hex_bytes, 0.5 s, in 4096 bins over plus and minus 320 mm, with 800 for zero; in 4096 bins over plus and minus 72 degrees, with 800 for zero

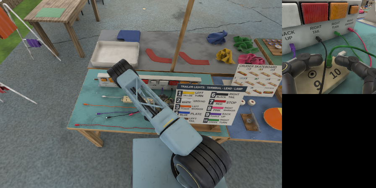R 249 1006 618, 62 25 74, 77 0 -64, 23, tips 0 -25 158, 30 122 159, 0 22 160, -30 128 154. Base. Head -2 57. Camera 1908, 0 84 55, 100 0 0

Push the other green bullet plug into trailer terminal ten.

81A73E6E98A38047D5D878008008008008008008008008008007F480B800800800800800
